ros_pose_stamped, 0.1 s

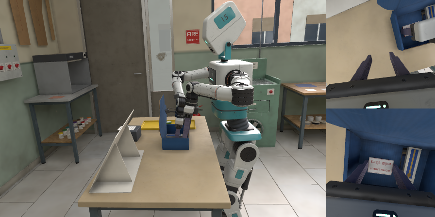R 393 98 823, 17 -2 -99, -11 -99 0, 79. L 345 280 947, 17 -5 -99, -26 -97 0, 60. Base. Camera 448 1474 1427, 1 -96 -27, -100 0 -5
right_pose: {position: {x: 0.3930, y: 0.0985, z: 0.8233}, orientation: {x: 0.995, y: -0.057, z: 0.085, w: 0.007}}
right_gripper: {position: 0.0788}
left_pose: {position: {x: 0.3452, y: 0.2798, z: 0.9470}, orientation: {x: 0.988, y: -0.130, z: 0.085, w: 0.012}}
left_gripper: {position: 0.0596}
base: {forward: 0.0000, left: 0.0000, turn_left: 0.000}

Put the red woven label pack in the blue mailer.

right_pose: {position: {x: 0.3927, y: 0.0985, z: 0.8196}, orientation: {x: 0.995, y: -0.057, z: 0.088, w: 0.004}}
right_gripper: {position: 0.0918}
left_pose: {position: {x: 0.3451, y: 0.2798, z: 0.9470}, orientation: {x: 0.988, y: -0.130, z: 0.085, w: 0.012}}
